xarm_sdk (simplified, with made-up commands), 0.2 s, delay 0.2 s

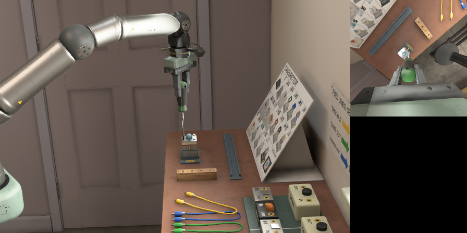R 710 -55 249, 0 0 -100, -96 -29 0, 32. Base. Camera -308 -1557 845, 51 78 -35, 82 -56 -5
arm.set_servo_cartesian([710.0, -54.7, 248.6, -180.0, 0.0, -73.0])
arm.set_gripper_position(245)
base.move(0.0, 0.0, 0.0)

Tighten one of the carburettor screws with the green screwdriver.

arm.set_servo_cartesian([708.5, -54.6, 245.6, -180.3, 0.1, -128.1])
arm.set_gripper_position(201)
base.move(0.1, 0.0, 0.0)
